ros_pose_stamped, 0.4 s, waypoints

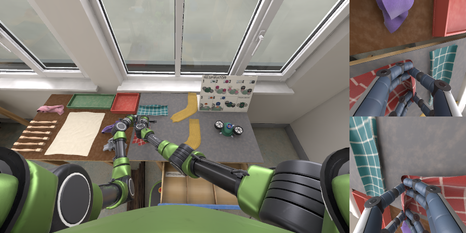R 591 218 791, 40 4 -91, -91 -8 -40, 0, tips 0 -12 144, 12 0 145, -12 1 145. L 595 305 792, 39 -9 -91, 89 -22 40, 0, tips 0 11 143, 12 2 146, -12 -1 145. Base. Head 0 57. Camera 103 2 1651, 54 0 -84, 0 -100 0
right_pose: {position: {x: 0.5913, y: 0.2183, z: 0.7912}, orientation: {x: -0.721, y: 0.661, z: -0.139, w: 0.153}}
right_gripper: {position: 0.0000}
right_thumb: {thumb_x: 0.0000, thumb_y: -0.0119, thumb_z: 0.1438}
right_index: {index_x: 0.0115, index_y: 0.0001, index_z: 0.1455}
right_middle: {middle_x: -0.0115, middle_y: 0.0008, middle_z: 0.1454}
left_pose: {position: {x: 0.5947, y: 0.3046, z: 0.7920}, orientation: {x: 0.772, y: 0.601, z: 0.128, w: 0.162}}
left_gripper: {position: 0.0000}
left_thumb: {thumb_x: 0.0000, thumb_y: 0.0108, thumb_z: 0.1432}
left_index: {index_x: 0.0115, index_y: 0.0017, index_z: 0.1456}
left_middle: {middle_x: -0.0115, middle_y: -0.0012, middle_z: 0.1451}
base: {forward: 0.0000, left: 0.0000, turn_left: 0.000}
head: {pan: 0.002, tilt: 0.999}

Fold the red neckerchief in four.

right_pose: {position: {x: 0.5970, y: 0.2166, z: 0.7878}, orientation: {x: -0.721, y: 0.661, z: -0.139, w: 0.153}}
right_gripper: {position: 0.0205}
right_thumb: {thumb_x: 0.0000, thumb_y: -0.0215, thumb_z: 0.1457}
right_index: {index_x: 0.0115, index_y: 0.0202, index_z: 0.1465}
right_middle: {middle_x: -0.0115, middle_y: 0.0199, middle_z: 0.1463}
left_pose: {position: {x: 0.6001, y: 0.3040, z: 0.7877}, orientation: {x: 0.769, y: 0.604, z: 0.128, w: 0.166}}
left_gripper: {position: 0.0202}
left_thumb: {thumb_x: 0.0000, thumb_y: 0.0214, thumb_z: 0.1451}
left_index: {index_x: 0.0115, index_y: -0.0203, index_z: 0.1466}
left_middle: {middle_x: -0.0115, middle_y: -0.0194, middle_z: 0.1461}
base: {forward: 0.0000, left: -0.0001, turn_left: 0.000}
